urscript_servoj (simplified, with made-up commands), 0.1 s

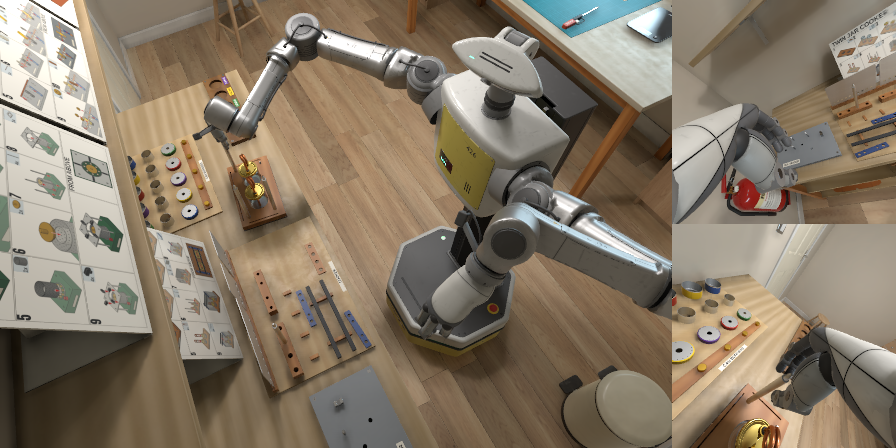R joints 77 73 -82 96 65 -98 123, 671 -506 1033, 0 0 -100, 10 -99 0, 27, tips 15 29 134, 26 72 135, 7 72 136, -11 43 71. L joints 47 115 -8 144 100 -82 75, 426 361 1255, 0 0 -100, -96 -27 0, 35, tips 14 -25 134, 26 -77 136, 7 -77 135, -11 -43 71. Torso joints 726. Base. Camera 659 554 2061, -15 -50 -85, -90 42 -8
right: servoj([1.3481, 1.2763, -1.4230, 1.6758, 1.1373, -1.7155, 2.1533])
right: rq_move(190)
right: set_thumb([0.015, 0.029, 0.134])
right: set_index([0.026, 0.072, 0.135])
right: set_middle([0.007, 0.072, 0.136])
right: set_ring([-0.011, 0.043, 0.071])
left: servoj([0.8175, 2.0030, -0.1450, 2.5167, 1.7369, -1.4249, 1.3083])
left: rq_move(168)
left: set_thumb([0.014, -0.025, 0.134])
left: set_index([0.026, -0.077, 0.136])
left: set_middle([0.007, -0.077, 0.135])
left: set_ring([-0.011, -0.043, 0.071])
set_torso([0.726])
set_base([0.000, 0.000, 0.0000])

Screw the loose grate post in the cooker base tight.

right: servoj([1.3555, 1.2780, -1.4191, 1.6734, 1.1416, -1.7224, 2.1458])
right: rq_move(189)
right: set_ring([-0.011, 0.043, 0.070])
left: servoj([0.8177, 2.0037, -0.1460, 2.5167, 1.7367, -1.4239, 1.3080])
left: rq_move(169)
left: set_index([0.026, -0.076, 0.136])
set_base([0.000, 0.000, -0.0007])
